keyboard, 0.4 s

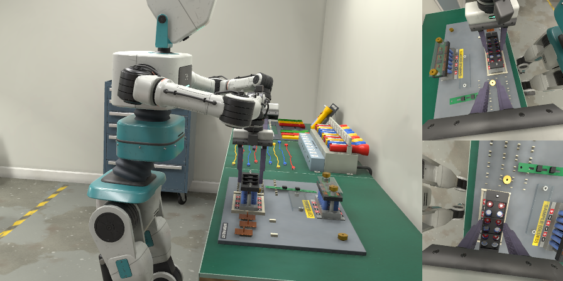R 155 455 1700, 1 100 0, 100 -1 -8, 58. L 193 381 1877, -4 87 -50, -100 0 8, 21. Base. Camera 554, 1 19 98, 100 -5 0

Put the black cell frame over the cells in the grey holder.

R> f11 z15
